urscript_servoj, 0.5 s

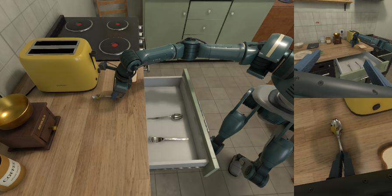R joints 81 62 -64 53 -118 81 33, 555 -633 166, 29 -29 -91, -70 -71 0, 7. L joints 57 23 -3 136 -100 83 2, 361 76 447, 44 -89 -9, -88 -40 -25, 110. Torso joints 302. Camera 791 -237 697, -48 -41 -78, -67 74 2
servoj([1.4061, 1.0839, -1.1123, 0.9228, -2.0522, 1.4142, 0.5712]) # right
rq_move(239) # right
servoj([0.9970, 0.4091, -0.0477, 2.3669, -1.7408, 1.4435, 0.0319]) # left
rq_move(0) # left
set_torso([0.302])

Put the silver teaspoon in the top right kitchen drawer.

servoj([1.4484, 1.1382, -1.0981, 1.0312, -2.0507, 1.5048, 0.6014]) # right
rq_move(254) # right
servoj([0.9981, 0.4088, -0.0487, 2.3666, -1.7415, 1.4436, 0.0324]) # left
